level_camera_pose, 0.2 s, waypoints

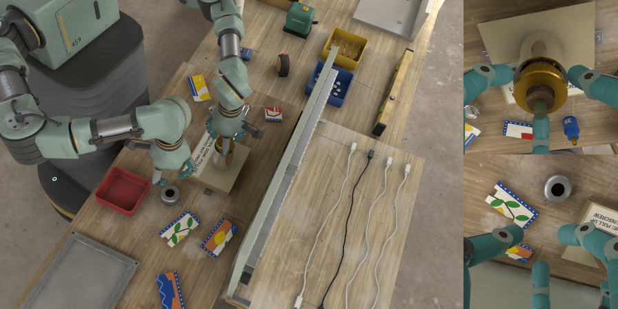R -62 995 547, 0 100 0, 56 0 83, 36, tips 0 -26 147, 23 13 146, -23 13 146. L 77 1056 689, 0 100 0, -7 0 -100, 56, tips 0 36 147, 32 -18 147, -31 -18 146. Base. Camera 1201, 8 85 52, 100 -9 0
R484749387500600500556500583036t500500500i500500500m500500500 L519764422500600500493500400056t500500500i500500500m500500500 B500500500

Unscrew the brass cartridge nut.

R484749387500600500556500583037 L519764422501600500436500423056t500499500i499500500
